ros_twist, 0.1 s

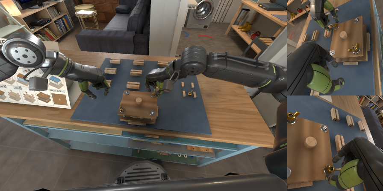R 421 -71 98, 1 1 -100, 65 76 2, 15, tips 15 25 125, 15 68 126, 7 44 74, -10 41 66, -21 39 59. L 381 145 145, 0 0 -100, -34 94 0, 15, tips 15 -26 124, 15 -68 126, 6 -43 74, -10 -40 66, -22 -39 59. Base. Head -4 51. Camera 98 -5 476, 63 -4 -78, -7 -100 0

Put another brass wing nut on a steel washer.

right_twist: {linear: {x: 0.036, y: -0.036, z: 0.073}, angular: {x: 0.00, y: 0.01, z: -0.09}}
right_gripper: {position: 0.015}
right_thumb: {thumb_x: 0.000, thumb_y: 0.000, thumb_z: 0.000}
right_index: {index_x: 0.000, index_y: 0.000, index_z: 0.000}
right_middle: {middle_x: 0.000, middle_y: 0.000, middle_z: 0.000}
right_ring: {ring_x: 0.000, ring_y: 0.000, ring_z: 0.000}
right_little: {little_x: 0.000, little_y: 0.000, little_z: 0.000}
left_twist: {linear: {x: 0.000, y: 0.000, z: 0.000}, angular: {x: 0.00, y: 0.00, z: 0.00}}
left_gripper: {position: 0.015}
left_thumb: {thumb_x: 0.000, thumb_y: 0.000, thumb_z: 0.000}
left_index: {index_x: 0.000, index_y: 0.000, index_z: 0.000}
left_middle: {middle_x: 0.000, middle_y: 0.000, middle_z: 0.000}
left_ring: {ring_x: 0.000, ring_y: 0.000, ring_z: 0.000}
left_little: {little_x: 0.000, little_y: 0.000, little_z: 0.000}
cmd_vel: {linear: {x: 0.000, y: 0.000}, angular: {z: 0.00}}
head: {pan: 0.00, tilt: 0.00}
